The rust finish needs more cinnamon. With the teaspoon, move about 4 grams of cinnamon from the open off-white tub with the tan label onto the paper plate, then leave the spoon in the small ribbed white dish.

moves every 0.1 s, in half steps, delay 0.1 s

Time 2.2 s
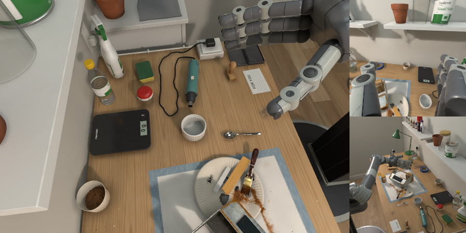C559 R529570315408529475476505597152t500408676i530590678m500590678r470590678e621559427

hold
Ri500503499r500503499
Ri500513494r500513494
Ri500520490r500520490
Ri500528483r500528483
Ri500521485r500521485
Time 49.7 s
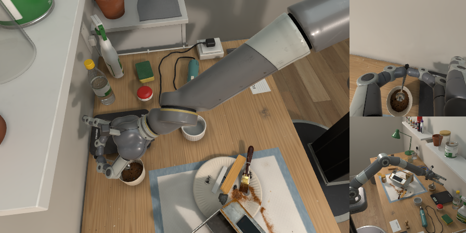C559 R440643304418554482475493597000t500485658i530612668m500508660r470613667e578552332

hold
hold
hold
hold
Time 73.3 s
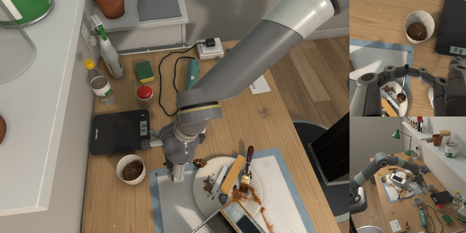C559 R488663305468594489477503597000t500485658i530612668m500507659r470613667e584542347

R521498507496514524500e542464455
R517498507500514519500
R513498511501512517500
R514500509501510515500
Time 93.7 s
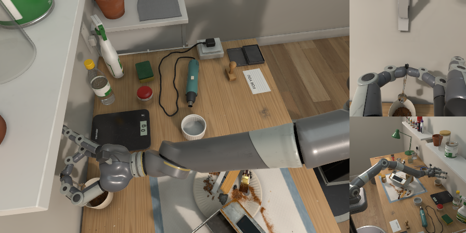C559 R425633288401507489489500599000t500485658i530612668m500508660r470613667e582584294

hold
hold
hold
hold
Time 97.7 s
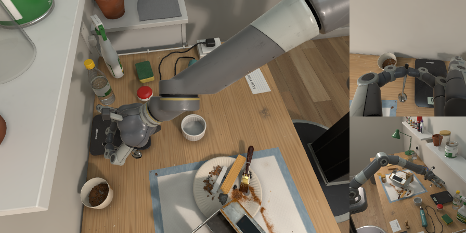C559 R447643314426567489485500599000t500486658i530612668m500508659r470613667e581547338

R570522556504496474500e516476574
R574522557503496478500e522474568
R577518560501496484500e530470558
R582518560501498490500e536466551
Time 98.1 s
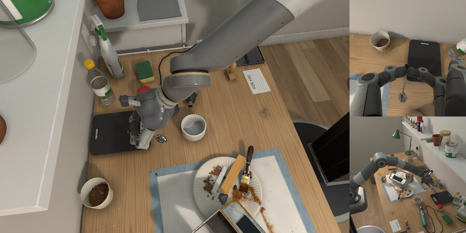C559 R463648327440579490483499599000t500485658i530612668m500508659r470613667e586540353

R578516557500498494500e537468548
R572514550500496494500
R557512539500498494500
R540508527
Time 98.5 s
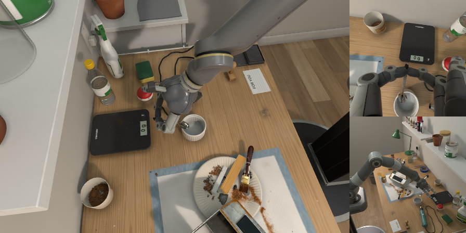C559 R480652339444582490481499598000t500485658i530612668m500508659r470613667e594533362

R519504512
hold
R501502503499500497500
hold
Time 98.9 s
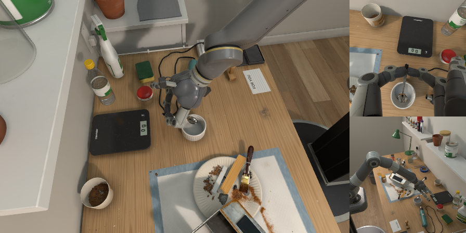C559 R485653342445583489481500598000t500485658i530612668m500508659r470613667e597531365

hold
hold
hold
hold
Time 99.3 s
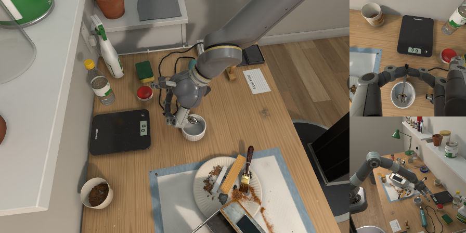C559 R485653343446583489481500598000t500485658i530612668m500508659r470613667e597531366

hold
hold
Rm500497499
hold
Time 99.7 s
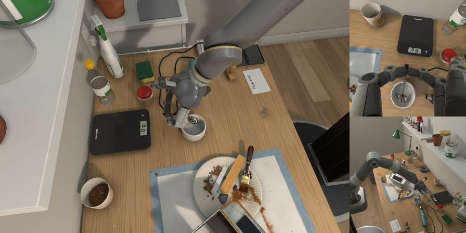C559 R485653343446583489481500598000t500485658i530612668m500508659r470613667e597531366

hold
hold
hold
hold
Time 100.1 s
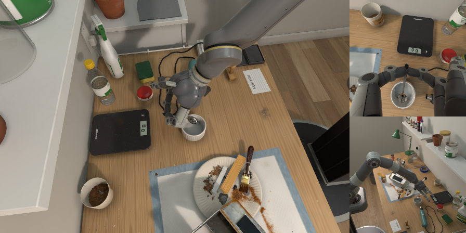C559 R485653343446583489481500598000t500485658i530612668m500508659r470613667e597531366

hold
hold
hold
hold
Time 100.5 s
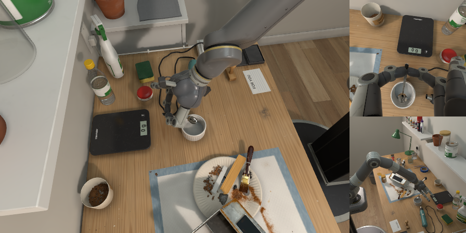C559 R485653343446583489481500598000t500485658i530612668m500508659r470613667e597531366

hold
hold
hold
hold
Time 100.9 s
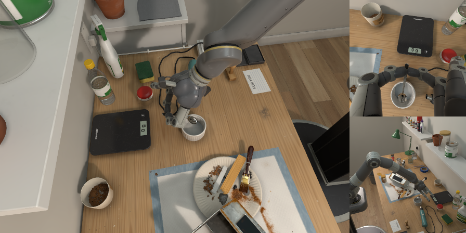C559 R485653343446583489481500598000t500485658i530612668m500508659r470613667e597531366

hold
hold
hold
hold
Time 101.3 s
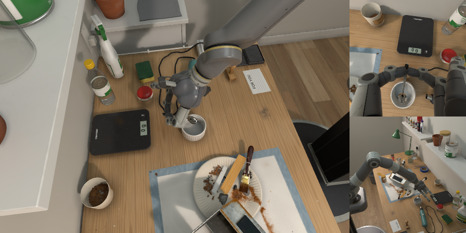C559 R485653343446583489481500598000t500485658i530612668m500508659r470613667e597531366

hold
hold
hold
hold
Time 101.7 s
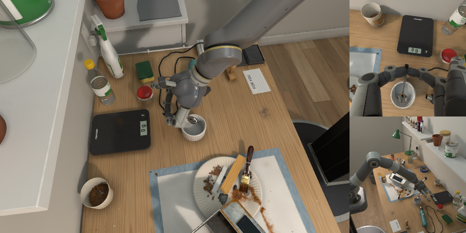C559 R485653343446583489481500598000t500485658i530612668m500508659r470613667e597531366

hold
hold
hold
hold
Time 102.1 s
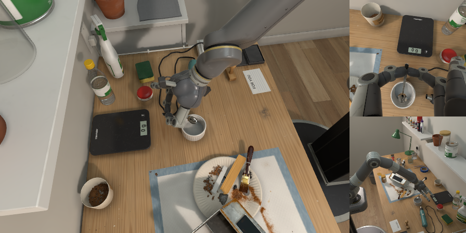C559 R485653343446583489481500598000t500485658i530612668m500508659r470613667e597531366

hold
hold
hold
hold
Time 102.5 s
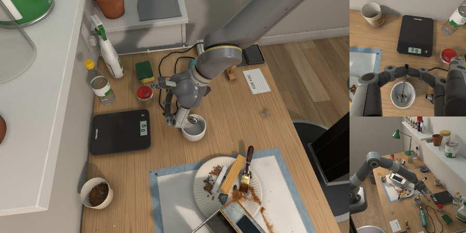C559 R485653343446583489481500598000t500485658i530612668m500508659r470613667e597531366

R503516499501494498500
R506536496500490494500
R508554496501488492500
R507558492501488492500
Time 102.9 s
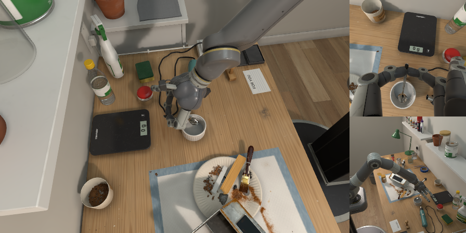C559 R486657342448585487477500597000t500485658i530612668m500508659r470613667e595534368

R508548494501490492500
R505536497501494492500
R503528499501498492500
R503524499501500492500
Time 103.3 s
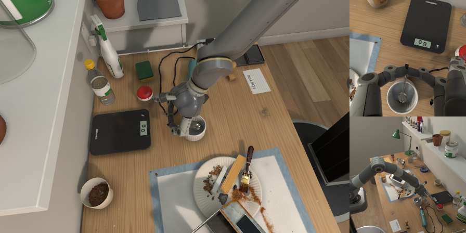C559 R487668341455588484470502595000t500485658i530612668m500508659r470613667e589540372

R502514501
R502504501501500498500
hold
hold
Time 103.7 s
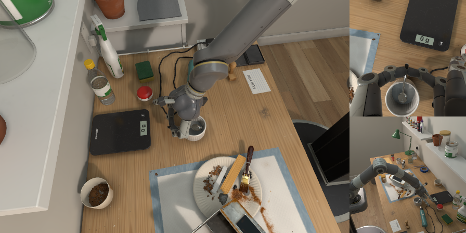C559 R488671341458589484470502595000t500485658i530612668m500508659r470613667e587542372

hold
R499500502t500502499i500503498m500498500r500503498
Rt500499500i500501500m500499500r500501500
R500500500t500498500m500502500
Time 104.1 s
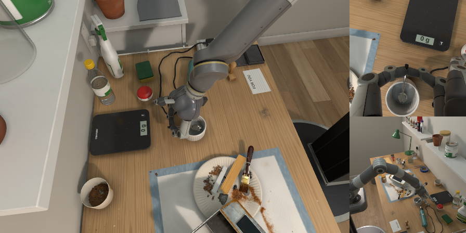C559 R488671341458589484470502595000t500485658i530612668m500508659r470613667e587542372

Rt500497500m500503500
Rt500496500m500505500
Rt500492500i500503498m500510500r500502499
Rt500488501i500508494m500515500r500507495
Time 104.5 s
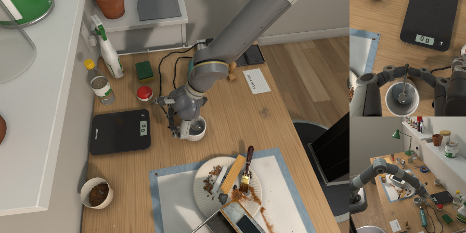C559 R488671341458589484470502595004t500483658i530612667m500510659r470613666e587542372

Rt500491501i500509493r500509493
Rt500495500i500508493m500508501r500507494
Rr500505495
hold
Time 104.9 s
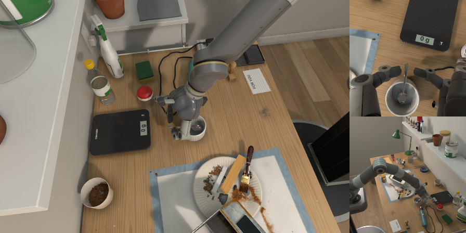C559 R488671341458589484470502595028t500473658i530621661m500524660r470621661e587542372

Ri500504496r500504496
hold
Rr500505496
R504492501i500505496r500505496
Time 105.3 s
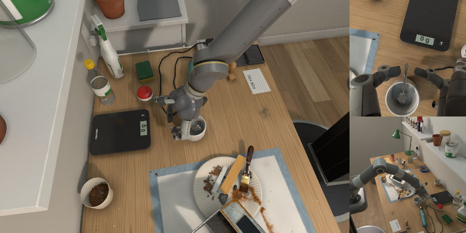C559 R488671341458589484470502595030t500472658i530621661m500525660r470620661e587542372

R511476504r500505496
R517460505502500501500r500502498
R522450505504500501500i500501499
R525436502506502500500e544454487
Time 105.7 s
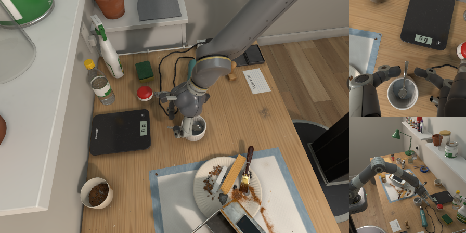C559 R490666342458589485470502595030t500472658i530625657m500525660r470624657e590539372

R529418501510502501500e556444476
R534412500512502502500e563442466
R534416500512504502500e564450464
R525428500510504501500
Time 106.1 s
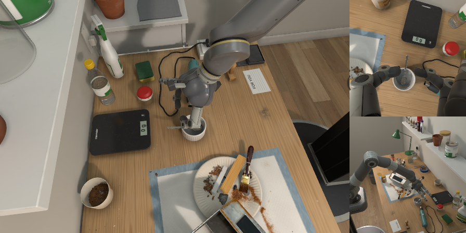C559 R496649342456589492471495596030t500472658i530625657m500525660r470625657e603527367

R517448499508502501500
R511470499
hold
R499498502
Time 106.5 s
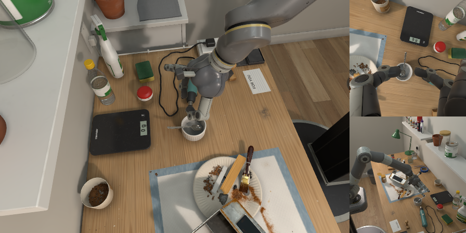C559 R501638342455589498473489596030t500472658i530625657m500525660r470625657e612521362

hold
hold
hold
hold
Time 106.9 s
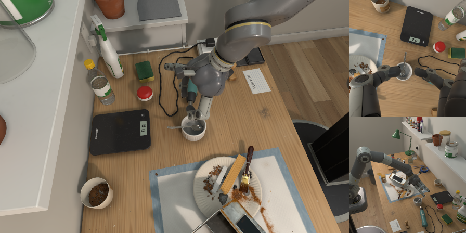C559 R501637342455589498473489596030t500472658i530625657m500525660r470625657e612521362

hold
hold
hold
hold
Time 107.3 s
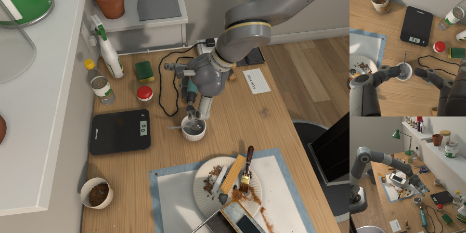C559 R501637342455589498473489596030t500472658i530625657m500525660r470625657e612521362

hold
hold
hold
hold
